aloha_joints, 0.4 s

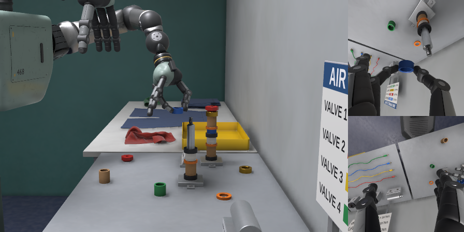R joints -21 147 52 110 -82 53 61, 433 -219 437, 0 0 -100, 0 100 0, 126, tips 0 -75 145, 23 74 147, 0 74 147, -23 74 147. L joints 115 49 -109 120 -49 1 23, 554 100 251, 36 -44 -82, 77 64 0, 29, tips 0 24 145, 23 -82 143, 0 -22 146, -23 -87 141. Torso joints 705. Base. Camera 800 -1115 445, -20 96 -18, 98 21 0
[2.014, 0.863, -1.910, 2.097, -0.860, 0.024, 0.403, 0.23, 0.000, 0.024, 0.145, 0.023, -0.082, 0.143, 0.000, -0.022, 0.146, -0.023, -0.087, 0.141, -0.361, 2.558, 0.912, 1.919, -1.425, 0.926, 1.063, 1.00, 0.000, -0.075, 0.145, 0.023, 0.074, 0.147, 0.000, 0.074, 0.147, -0.023, 0.074, 0.147, 0.705, 0.000, 0.000, 0.000]

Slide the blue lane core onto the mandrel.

[2.007, 0.922, -1.935, 1.991, -0.855, 0.099, 0.260, 0.11, 0.000, 0.016, 0.143, 0.023, -0.082, 0.144, 0.000, -0.010, 0.142, -0.023, -0.087, 0.141, -0.361, 2.557, 0.913, 1.921, -1.424, 0.924, 1.066, 1.00, 0.000, -0.075, 0.145, 0.023, 0.074, 0.147, 0.000, 0.074, 0.147, -0.023, 0.074, 0.147, 0.706, 0.000, 0.000, 0.000]
